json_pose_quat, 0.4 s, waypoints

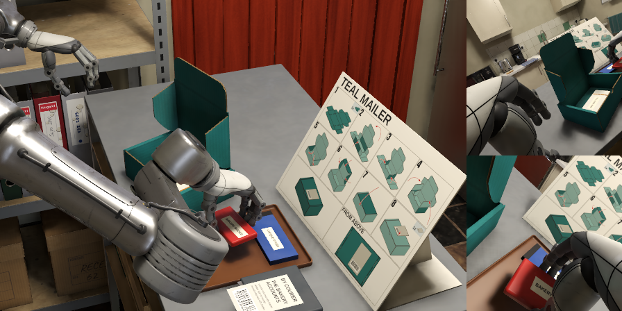R 566 -276 923, 0 0 -100, 99 -17 0, 55, tips 13 16 134, 24 87 135, 7 87 135, -11 87 131. L 542 219 1038, 12 -36 -92, -77 55 -32, 45, tips 14 -20 134, 25 -81 135, 6 -81 135, -12 -81 131. Base. Camera -217 -1164 1864, 56 62 -55, 74 -67 0
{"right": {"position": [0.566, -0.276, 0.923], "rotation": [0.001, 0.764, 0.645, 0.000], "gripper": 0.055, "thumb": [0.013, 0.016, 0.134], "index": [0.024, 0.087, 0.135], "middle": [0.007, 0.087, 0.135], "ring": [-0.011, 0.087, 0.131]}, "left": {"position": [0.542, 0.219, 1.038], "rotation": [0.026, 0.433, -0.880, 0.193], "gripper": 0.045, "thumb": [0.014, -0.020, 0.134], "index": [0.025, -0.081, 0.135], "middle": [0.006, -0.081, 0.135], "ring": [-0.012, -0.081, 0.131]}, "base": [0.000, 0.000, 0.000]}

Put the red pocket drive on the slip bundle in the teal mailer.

{"right": {"position": [0.567, -0.207, 0.965], "rotation": [-0.001, 0.748, 0.664, 0.000], "gripper": 0.040, "thumb": [0.014, 0.040, 0.129], "index": [0.023, 0.072, 0.133], "middle": [0.007, 0.079, 0.134], "ring": [-0.011, 0.083, 0.131]}, "left": {"thumb": [0.014, -0.021, 0.135], "index": [0.025, -0.080, 0.136], "ring": [-0.012, -0.082, 0.131]}}
